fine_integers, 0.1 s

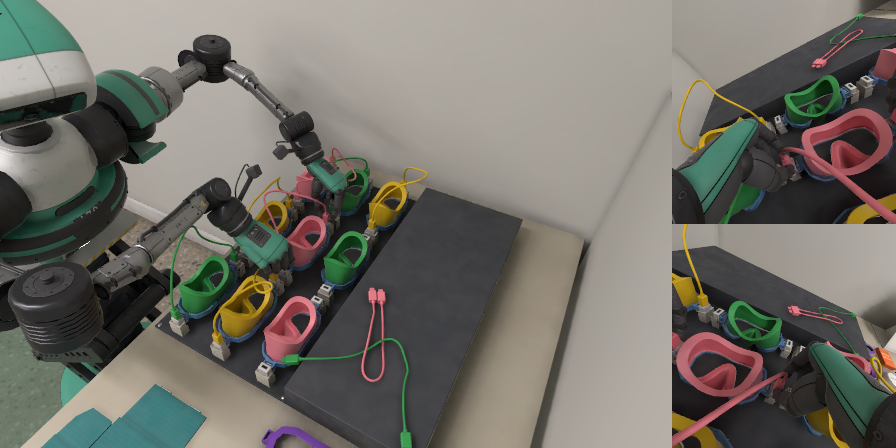R 455 166 9, 1 26 -97, 99 -12 -2, 2, tips 15 35 124, 16 58 125, 7 45 63, -10 43 56, -22 42 51. L 467 350 6, -1 -23 -97, -100 -1 1, 2, tips 14 -35 124, 16 -59 125, 6 -45 63, -10 -43 55, -22 -41 51. Base. Camera 858 -386 740, -33 66 -67, 90 44 0
45455,16625,891,-21986,-19528,-2750,219,1546,3453,12369,1622,5847,12549,682,4498,6300,-988,4310,5553,-2190,4178,5079,46723,34982,603,21133,-20799,2306,186,1431,-3501,12398,1606,-5871,12484,632,-4501,6278,-988,-4331,5549,-2163,-4146,5052,0,0,0

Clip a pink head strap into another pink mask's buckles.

45441,16839,-1140,-21976,-19529,-2547,0,1948,6921,10611,2283,2278,10515,676,4451,6330,-1009,4235,5598,-2154,4177,5085,46781,35250,-124,21061,-20652,2073,0,1945,-7167,10524,2318,-2492,10623,625,-4484,6320,-1003,-4307,5641,-2118,-4149,5071,-8,2,2
